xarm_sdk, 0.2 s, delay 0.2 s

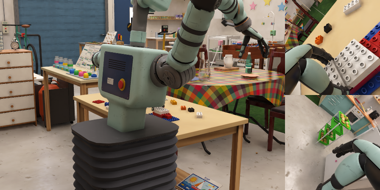R 371 -311 434, 0 0 -100, 91 -42 0, 81, tips 13 -10 103, 18 89 104, 3 90 105. L 472 448 47, 1 2 -100, -100 0 -1, 58, tips 12 -4 104, 17 -75 105, 3 -75 105. Base. Camera -731 -1192 563, 54 81 -21, 83 -55 0
right.set_servo_cartesian([371.3, -310.6, 434.1, 180.0, 0.1, 64.9])
right.set_gripper_position(850)
right.move_thumb(12.6, -10.4, 103.3)
right.move_index(17.8, 89.0, 104.3)
right.move_middle(3.4, 89.6, 105.3)
left.set_servo_cartesian([472.4, 448.5, 47.2, -179.6, 1.0, -89.7])
left.set_gripper_position(614)
left.move_thumb(12.1, -4.3, 104.4)
left.move_index(17.3, -74.7, 105.1)
left.move_middle(2.8, -75.5, 104.9)
base.move(0.0, 0.0, 0.0)

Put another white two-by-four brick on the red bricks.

right.set_servo_cartesian([371.5, -310.5, 434.0, 180.0, 0.1, 64.9])
right.move_thumb(12.6, -10.3, 103.3)
left.set_servo_cartesian([472.4, 448.1, 43.5, -179.6, 1.1, -89.7])
left.set_gripper_position(457)
left.move_thumb(14.1, -28.2, 101.8)
left.move_index(17.1, -58.9, 104.1)
left.move_middle(3.1, -68.2, 104.2)
base.move(0.1, -0.1, 0.0)
